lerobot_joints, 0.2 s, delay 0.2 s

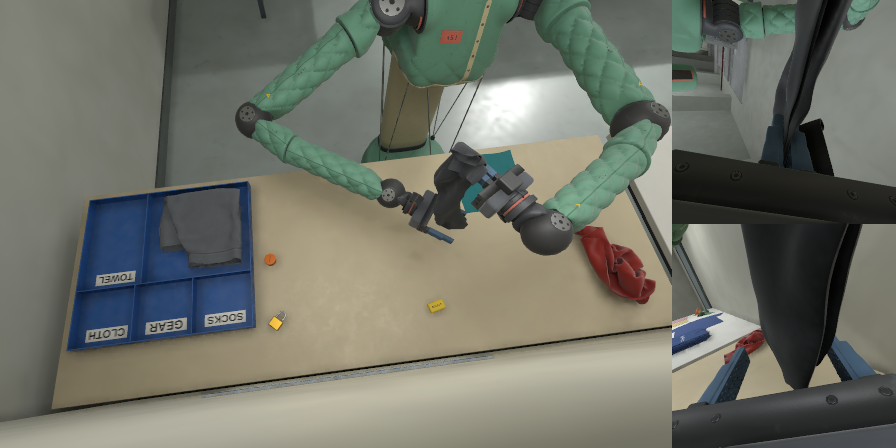R joints 54 63 -67 121 -162 3 -127, 758 -157 290, 61 79 -4, 79 -61 0, 84. L joints 91 10 -76 70 -4 91 -77, 719 -209 593, -87 -49 0, 49 -87 0, 4. Torso joints 720. Base. Camera 1086 -522 1237, -37 3 -93, 13 99 -2
{"right_j1.pos": 54.2, "right_j2.pos": 62.6, "right_j3.pos": -67.1, "right_j4.pos": 120.8, "right_j5.pos": -161.5, "right_j6.pos": 3.0, "right_j7.pos": -127.3, "right_grip.pos": 77, "left_j1.pos": 91.2, "left_j2.pos": 9.8, "left_j3.pos": -76.3, "left_j4.pos": 69.9, "left_j5.pos": -4.1, "left_j6.pos": 91.0, "left_j7.pos": -76.8, "left_grip.pos": 4, "t1.pos": 719.6, "forward.pos": 0.0, "left.pos": 0.0, "turn_left.pos": 0.0}

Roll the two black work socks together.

{"right_j1.pos": 54.2, "right_j2.pos": 62.6, "right_j3.pos": -67.1, "right_j4.pos": 120.8, "right_j5.pos": -161.5, "right_j6.pos": 3.0, "right_j7.pos": -127.3, "right_grip.pos": 77, "left_j1.pos": 89.9, "left_j2.pos": 9.9, "left_j3.pos": -76.6, "left_j4.pos": 70.5, "left_j5.pos": -5.4, "left_j6.pos": 91.0, "left_j7.pos": -77.7, "left_grip.pos": 0, "t1.pos": 719.5, "forward.pos": 0.0, "left.pos": 0.0, "turn_left.pos": 0.0}
